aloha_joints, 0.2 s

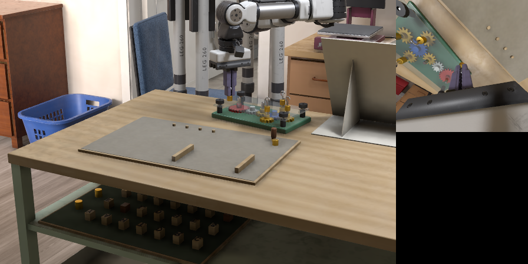R joints -20 101 86 105 -101 -91 -93, 645 -270 99, 0 0 -100, 13 -99 0, 3. Torso joints 618. Base. Camera 2339 -992 604, -89 33 -32, 35 94 -1
[-0.348, 1.764, 1.500, 1.837, -1.771, -1.584, -1.625, 0.03, 0.618, 0.000, 0.000, 0.000]

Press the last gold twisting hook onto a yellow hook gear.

[-0.514, 1.783, 1.501, 1.928, -1.794, -1.558, -1.839, 0.00, 0.619, 0.000, 0.000, 0.000]
